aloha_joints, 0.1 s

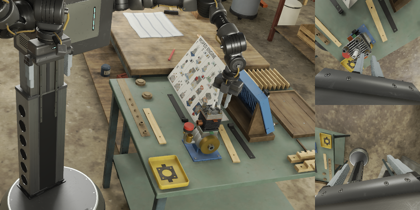R joints -29 147 45 97 -83 47 136, 477 -352 1391, 0 0 -100, 0 -100 0, 110. L joints 104 38 -126 72 -68 19 -131, 604 417 1078, 0 0 -100, 97 25 0, 20. Torso joints 887. Base. Camera 1392 -956 2086, -52 63 -57, 69 71 15
[1.821, 0.656, -2.191, 1.259, -1.180, 0.326, -2.281, 0.18, -0.500, 2.557, 0.787, 1.695, -1.444, 0.814, 2.381, 1.00, 0.887, 0.000, 0.000, 0.000]

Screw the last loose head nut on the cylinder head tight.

[1.898, 0.662, -2.184, 1.287, -1.248, 0.357, -2.283, 0.18, -0.500, 2.558, 0.787, 1.695, -1.444, 0.814, 2.381, 1.00, 0.887, 0.000, 0.000, 0.000]
